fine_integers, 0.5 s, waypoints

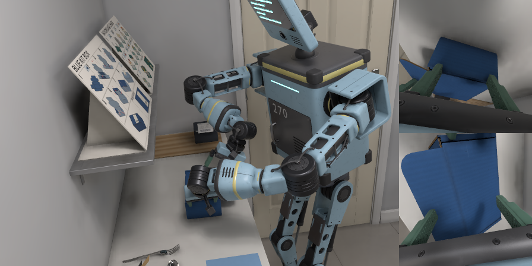R 382 -49 981, 52 -20 -83, 78 -30 55, 106. L 493 40 953, -20 -54 -82, 95 -32 -2, 80. Base. Camera 881 1090 1759, -33 -84 -43, -91 41 -11
38214,-4915,98090,21641,14808,4509,10570,49260,3976,95343,21959,15892,-7148,8009,0,0,0

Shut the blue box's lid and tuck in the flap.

39712,-5432,94248,21447,14719,4635,11000,49158,3953,94002,22014,15821,-6724,8000,-3,2,1
